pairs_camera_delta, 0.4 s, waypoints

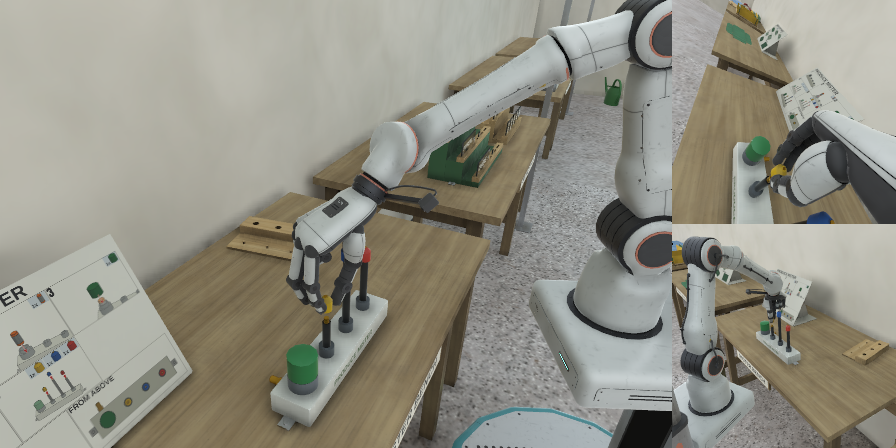R -17 130 855, -7 90 42, -88 14 -45, 14, tips 22 47 177, 33 82 178, 9 83 178, -14 61 79, -31 59 72. Base. Camera 697, 1 -88 -48

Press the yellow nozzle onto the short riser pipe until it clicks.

position x=+1 y=+10 z=+6 rotation rx=+0.9 ry=+0.3 rz=-0.5 grip=-14 thumb thumb_x=+1 thumb_y=+15 thumb_z=-4 index index_x=-1 index_y=-7 index_z=-2 middle middle_x=+0 middle_y=-7 middle_z=-3 ring ring_x=-1 ring_y=+0 ring_z=+0 little little_x=+1 little_y=+0 little_z=+1 | base forward=+0 left=+0 turn_left=+0.0
